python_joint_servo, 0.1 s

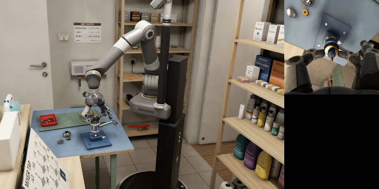R joints -98 23 -41 118 5 56 142, 265 400 143, -2 -3 -100, -36 -93 3, 35, tips 0 -31 158, 30 97 176, 0 28 161, -30 95 176. Torso joints 773. Base. Camera -562 1661 834, 37 -87 -33, -91 -40 5
arm.servo_j([-1.712, 0.393, -0.712, 2.061, 0.080, 0.980, 2.477])
arm.gripper.move(0.035)
arm.move_thumb(0.000, -0.031, 0.158)
arm.move_index(0.030, 0.097, 0.176)
arm.move_middle(0.000, 0.028, 0.161)
arm.move_ring(-0.030, 0.095, 0.176)
torso.move(0.773)
base.move(0.000, 0.000, 0.000)

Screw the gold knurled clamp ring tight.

arm.servo_j([-1.657, 0.376, -0.640, 2.062, 0.033, 0.963, 2.238])
arm.gripper.move(0.043)
arm.move_thumb(0.000, -0.036, 0.158)
arm.move_index(0.030, 0.096, 0.176)
arm.move_middle(0.000, 0.032, 0.161)
